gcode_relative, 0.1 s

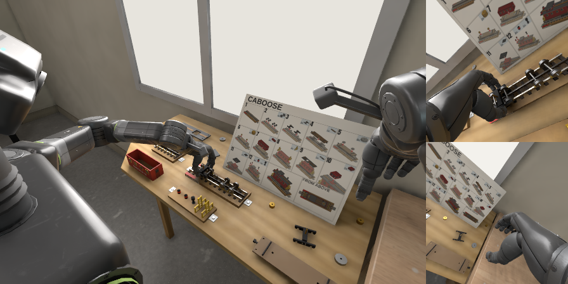R 443 -331 298, 0 0 -100, 100 0 0, 62, tips 15 9 124, 21 85 126, 4 86 125, -12 86 122, -28 88 109. L 491 124 45, -1 1 -100, -100 0 1, 48, tips 15 -15 124, 24 -77 125, 6 -78 126, -10 -43 56, -22 -42 51. Base. Camera 53 -312 586, 62 54 -56, 64 -77 -3

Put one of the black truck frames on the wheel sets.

T1 G91 G1 X0.0 Y0.0 Z0.0 A0.0 B0.0 C0.0 S61.6
T2 G91 G1 X0.0 Y0.0 Z0.0 A0.0 B0.0 C0.0 S53.2
T2 M100 (thumb) 0.0 2.0 0.0
T2 M100 (index) 0.0 -2.5 0.0
T2 M100 (middle) 0.0 -2.5 0.0
